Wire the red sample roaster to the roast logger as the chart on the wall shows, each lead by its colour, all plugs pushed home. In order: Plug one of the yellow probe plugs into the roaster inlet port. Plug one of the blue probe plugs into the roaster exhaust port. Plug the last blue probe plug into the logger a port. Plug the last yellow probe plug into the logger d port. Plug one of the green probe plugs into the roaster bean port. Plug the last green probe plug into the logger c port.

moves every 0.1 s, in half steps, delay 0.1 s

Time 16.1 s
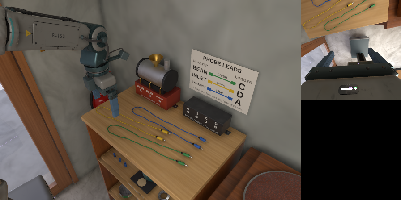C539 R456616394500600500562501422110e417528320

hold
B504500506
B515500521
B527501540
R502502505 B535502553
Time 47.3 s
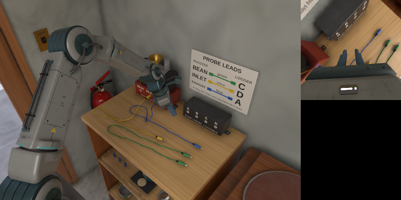C539 R515671442541591502503501400025e443563392

R532500457500536500500
R530502457498536499500
R530502457498538499500
R532502457501538498500
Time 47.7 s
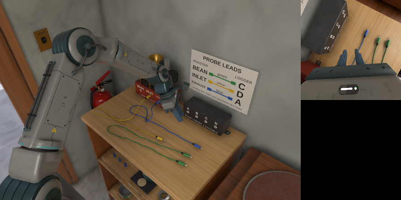C539 R522671433540591490475500403025e445565393

R530506457501536498500
R528510458500536500500
R527514459500536500500
R528524458498534499500
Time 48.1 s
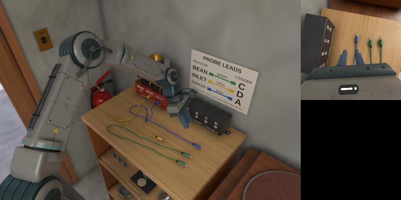C539 R529673423536591479449501414025e448569395

R531534455498532499500
R529542458500524500500
R523544464
R514532478
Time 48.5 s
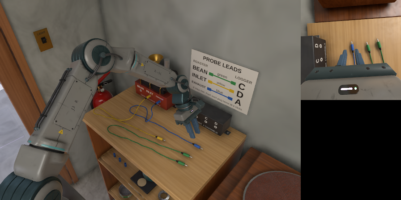C539 R535680414530591471430500428025e454575397

R504514491
hold
hold
hold
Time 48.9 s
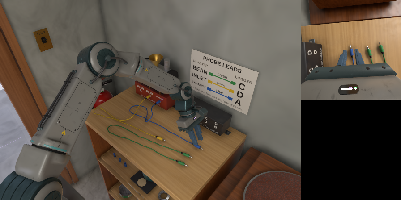C539 R537684411530591471430500429025e456577397

R500510500500496500500
R499520502500492500500
R497528501500490500500
R497528501500490500500
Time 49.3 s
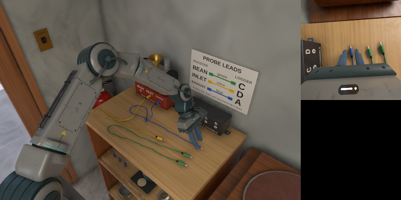C539 R537686411531591472432500427025e457578398

R497524501
R498518499
hold
R500502500
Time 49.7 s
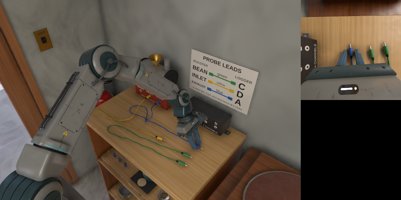C539 R536691411532591473435500424025e457580399

R500502500500500500475
hold
hold
hold
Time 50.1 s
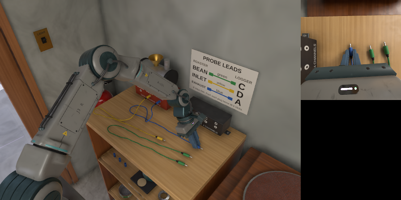C539 R536691411532591473435500424010e457580399

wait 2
R498482504
R497460507500498500500
R494444513500486500500
R493444516500476500500
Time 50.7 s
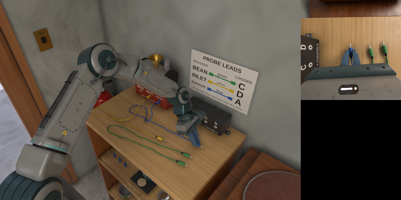C539 R536687412533591473436500423010e456578398

R492456518498468499500
R493470516497464501500
R493476521499464502500
R492478523500464500500
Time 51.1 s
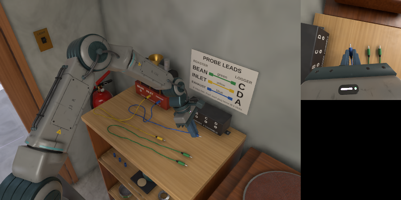C539 R534678416538590481455500411010e452569394

R489480524500464500500
R487484525500464500500
R488486527502464501500
R485492528502462501500
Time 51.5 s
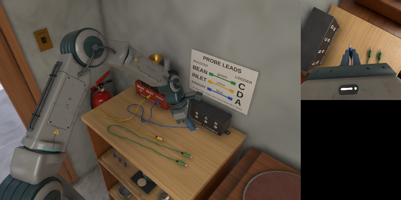C539 R532673421542590492481500402010e451563390

R484494530500462500500
R484496530500464500500
R484498530500464500500
R484500530500464500500
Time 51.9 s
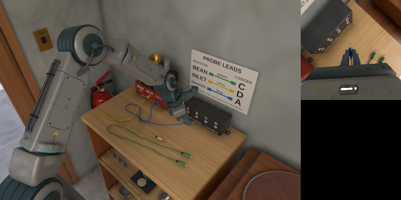C539 R528672428542591504509500400010e452559386

R484502530500464500500
R484504530502462501500
R486506531501462503500
R486506531499464502500
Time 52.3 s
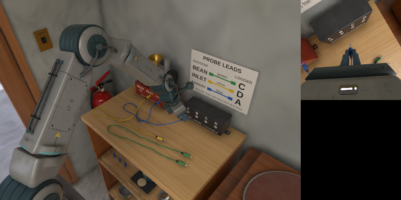C539 R525672435540590516537500407010e456558382

R488508532500464500500
R490512533500464500500
R495522535500466500500
R500532539502472501500
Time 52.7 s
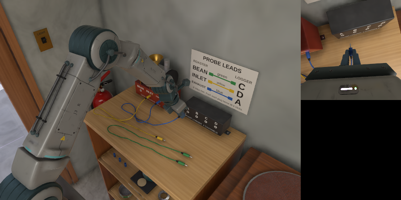C539 R522674442534591525561500421010e463559379

R508538536502484501500
R515536526
R511524514
hold
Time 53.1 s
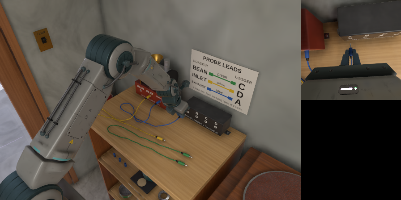C539 R524682449529591530571500430010e470566381

hold
hold
hold
hold
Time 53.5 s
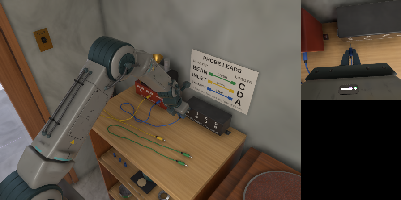C539 R524683450530591530571500429010e471567381

R502500501498500499500
R505500504497500501500
R506500505
R509498504499500502500
R508498506
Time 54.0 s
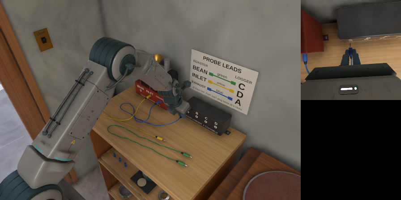C539 R525683450529591529571500430010e471568382

R508498508
R508500508e512508499
R508500508
R509500509500500500500
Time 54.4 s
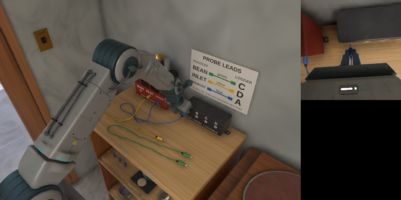C539 R527683452529591529571500429010e473569381

R509500510
R509500509
R509500510
R512500512
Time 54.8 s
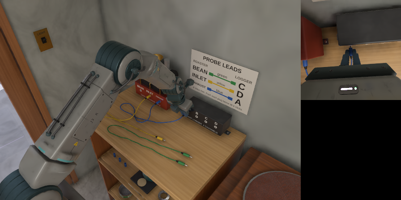C539 R528682453528592528571500429010e474571381

R511500514
R512500512
R510500511
R511500514
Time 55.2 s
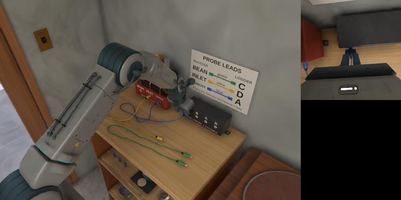C539 R529683454528592528571500429010e475572382

R502502501500500500500
R501500503503500499500
hold
hold
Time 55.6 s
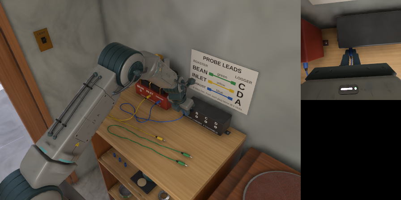C539 R529683454528592528571500429010e475572381

hold
hold
R500500500501500498500
R498500499
hold
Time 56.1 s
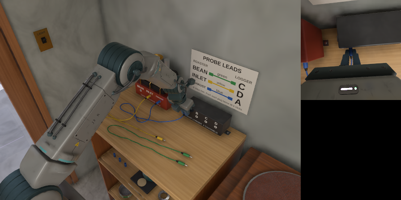C539 R529683454528592528571500429010e475572382

hold
hold
R500500500
R499500502500498500500
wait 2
R499500502500500500515
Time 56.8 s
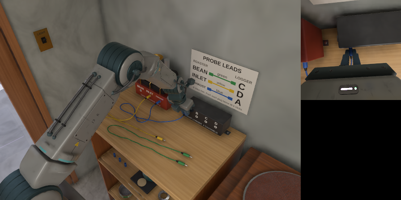C539 R529683454528592528571500430010e475572382

hold
hold
R503500499
hold
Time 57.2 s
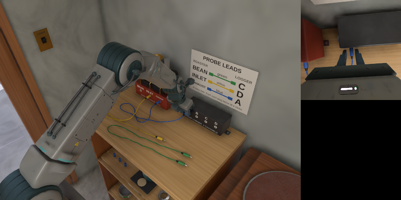C539 R529683454528592528571500430025e475572382

R501500498
R495490496
R490472489
R480456480500506500500
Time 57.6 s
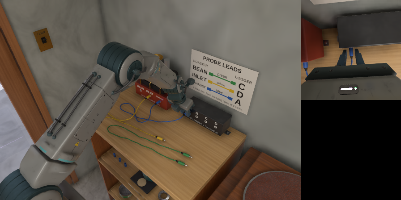C539 R529682454528592528571500430025e475571381

R470452469500514500500
R466460467500522500500
R471476472500530500500
R477488477500534500500
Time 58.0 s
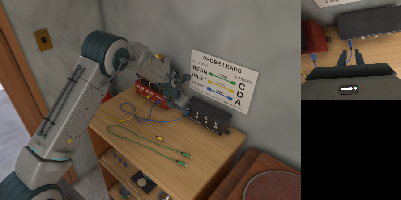C539 R523673448531591526564500423025e467561379

R479494478501536498500
R477496477501536498500
R476498476500536500500
R477500477500536500500
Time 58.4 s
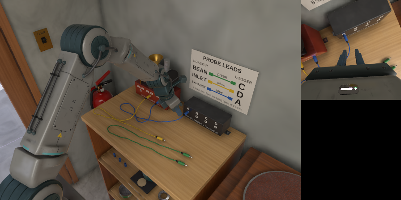C539 R518671443537591517542500409025e454558383

R477500477500536500500
R476502476501536498500
R476506474499536497500
R476508476498536499500
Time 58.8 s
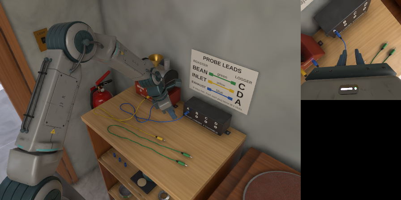C539 R513671438541591507515501401025e444557387

R477508477500536500500
R477508477500536500500
R477512477500536500500
R477516479500536500500
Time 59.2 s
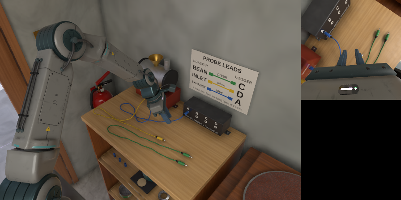C539 R508673432541591495488501401025e437559391

R477518479498536499500
R478518479498536499500
R477524479500534500500
R477530479500526500500
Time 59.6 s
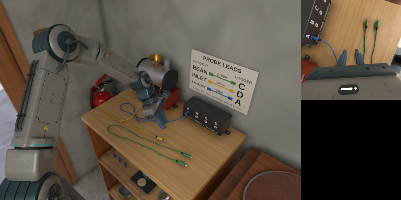C539 R503676428539591484461500408025e432563395

R477538477
R483532484
R492514492500500500500
R498502499
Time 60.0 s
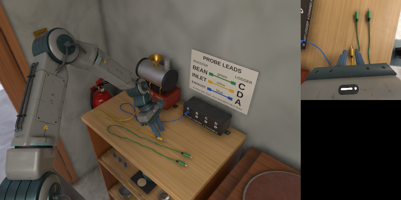C539 R498684423537591479451500413025e429567398

hold
hold
R500510500500502500500
R500520500500504500500
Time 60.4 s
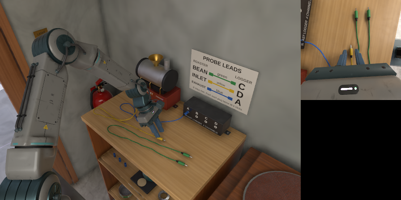C539 R498684423537591479450500413025e429567398

R499526502500506500500
R497528503
R497524503500502500500
R499516502
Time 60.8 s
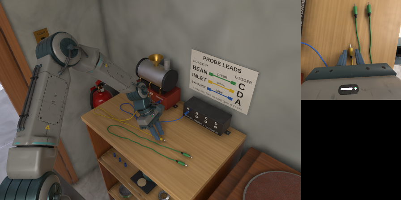C539 R498689424536591478448500415025e429571401

R500508500
hold
R500500500500500500475
hold
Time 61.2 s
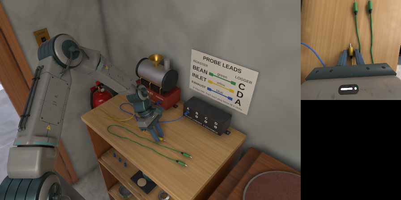C539 R497691424536591478447500415025e429572402

hold
hold
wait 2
R505480498
R512456497500498500500
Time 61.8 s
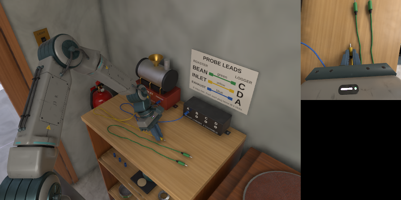C539 R497691424536591478447500415010e429572402

R519436496500490500500
R526430496500478500500
R530440496500470500500
R535454496500464500500
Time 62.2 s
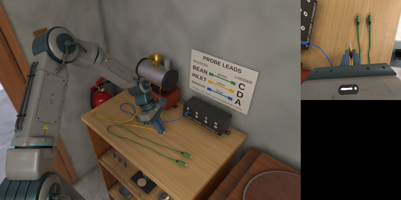C539 R501679423538591481455500411010e430564396

R539466496500462500500
R542474495500464500500
R546482494500464500500
R549488493500462500500
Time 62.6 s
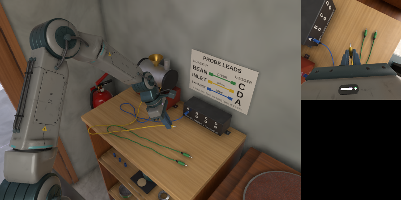C539 R510671423542591492481500402010e436556388

R549494493500462500500
R549498493500462500500
R549500493500462500500
R549502493500462500500
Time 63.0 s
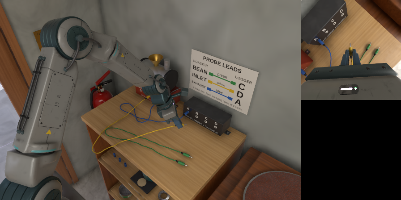C539 R520669421542591504509500400010e447553382

R549502493502464501500
R549502493502464501500
R549504493500462500500
R546506494500462500500
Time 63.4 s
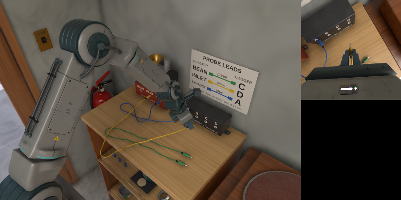C539 R531670420539591516537500407010e461552372

R545510498500462500500
R546516501500462500500
R552530506502468501500
R553544513502474501500
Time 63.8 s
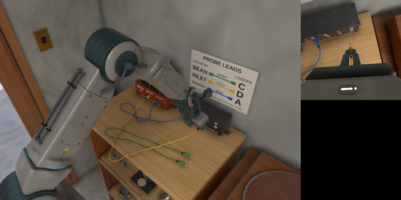C539 R541672419534591526562499422010e478556361

R541550516
R525544518500496500500
R510524511
R503508503
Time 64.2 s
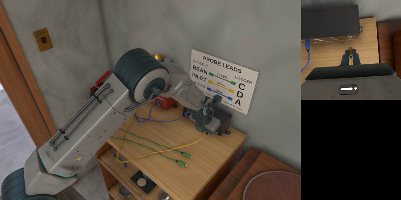C539 R550682423529591530571500430010e490567358

hold
hold
hold
hold
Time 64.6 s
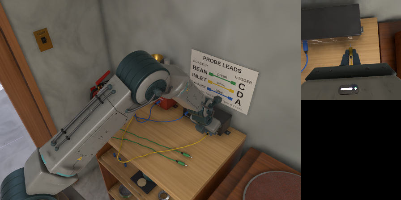C539 R550683423530591530571500429010e490568359

R502498501
R504498502
R505500502497500501500e509506495
R507500503e509508495
R507498503499500502500e505508498
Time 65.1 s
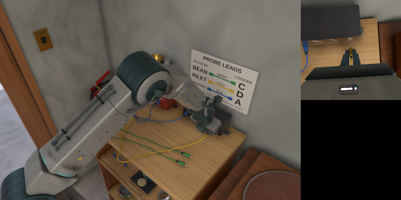C539 R551683424529591530571500430010e491569359

R505498504e504506500
R506500505e504506502
R508500508e505508502
R508500508
